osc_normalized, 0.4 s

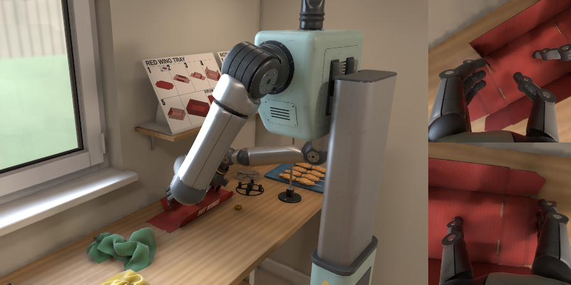R 586 -156 21, 51 6 -86, 23 -97 7, 126, tips 0 -78 144, 23 73 147, 0 74 146, -23 77 145. L 560 22 63, 47 -16 -87, -48 -87 -10, 50, tips 0 35 145, 23 -32 147, 0 -33 146, -23 -33 147. Base. Camera -466 955 757, 64 -71 -31, -74 -67 0

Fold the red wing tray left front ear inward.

[-0.002, 0.003, 0.002, 0.000, 0.000, 0.000, -1.00, 0.000, 0.000, 0.000, 0.000, 0.000, 0.000, 0.000, 0.000, 0.000, 0.000, 0.000, 0.000, -0.409, 0.298, 0.092, 0.000, 0.000, 0.000, 0.22, 0.000, 0.000, 0.000, 0.000, 0.000, 0.000, 0.000, 0.000, 0.000, 0.000, 0.000, 0.000, 0.000, 0.000, 0.000]
